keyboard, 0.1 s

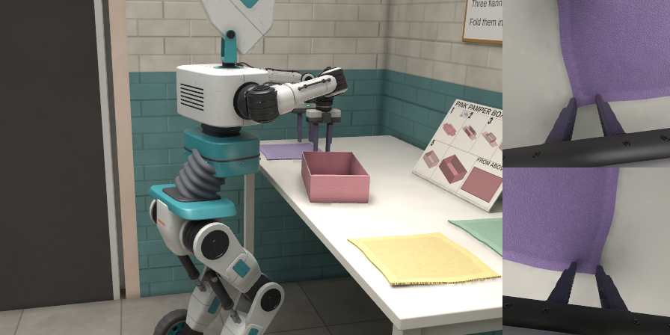R 285 510 2069, 0 100 0, 98 0 22, 40. L 241 509 2284, 0 100 0, -98 0 -21, 39. Base. Camera 536, 0 27 96, 100 -1 0

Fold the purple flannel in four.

R> x1
